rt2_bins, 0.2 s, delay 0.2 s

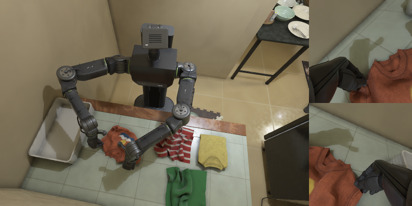R 532 -247 906, -25 29 -92, 87 -36 -35, 0, tips 11 41 104, 18 39 104, 2 42 107, -10 38 102, -23 40 92. L 606 -75 904, -36 -6 -93, -91 23 34, 0, tips 13 -36 105, 18 -40 105, 3 -39 106, -11 -38 103, -24 -40 92. Base. Camera 747 70 1909, -46 -4 -89, -12 99 2

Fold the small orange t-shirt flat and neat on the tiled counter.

0 129 126 141 126 122 130 255 128 128 128 128 128 128 128 128 128 128 128 128 128 128 128 126 130 142 125 123 130 255 128 128 128 128 128 128 128 128 128 128 128 128 128 128 128 128 128 128
